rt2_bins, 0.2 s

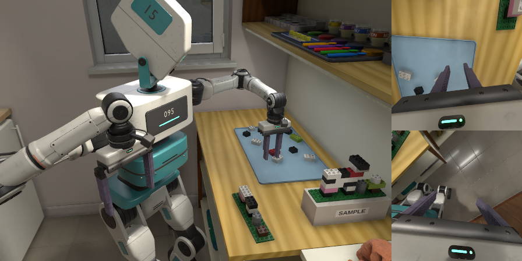R 278 -290 263, 0 0 -100, 0 -100 0, 128. L 366 394 88, 1 -1 -100, -54 -84 0, 43. Base. Camera 822 -655 775, -58 68 -45, 77 64 -2

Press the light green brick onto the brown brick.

0 128 128 128 128 128 128 0 124 176 125 128 129 133 169 128 128 128
